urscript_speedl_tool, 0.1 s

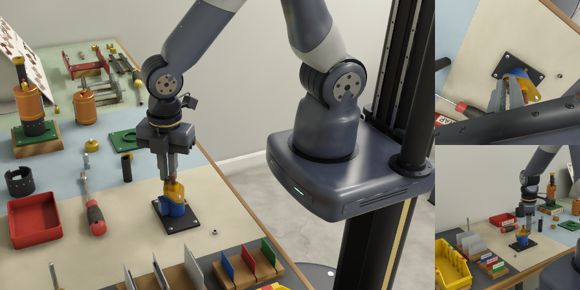R -103 575 818, 0 100 0, 96 0 -29, 9. Base. Camera 1519, 0 52 85, 100 0 0

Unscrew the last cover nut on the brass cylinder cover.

speedl(in_tool([0.000, 0.000, 0.000, 0.00, 0.01, -2.00]), a=5)
rq_move(255)
set_base([0.000, 0.000, 0.00])
